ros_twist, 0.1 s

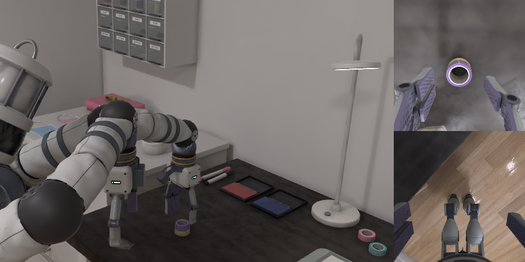R 343 22 218, 0 0 -100, 0 -100 0, 120. L 449 369 63, 0 0 -100, 71 -71 0, 69. Camera 504 -892 771, -2 94 -35, 100 3 3

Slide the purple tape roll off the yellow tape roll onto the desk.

right_twist: {linear: {x: 0.000, y: 0.000, z: 0.000}, angular: {x: 0.00, y: 0.00, z: 0.00}}
right_gripper: {position: 0.120}
left_twist: {linear: {x: 0.007, y: -0.002, z: -0.059}, angular: {x: 0.00, y: 0.00, z: -0.06}}
left_gripper: {position: 0.053}
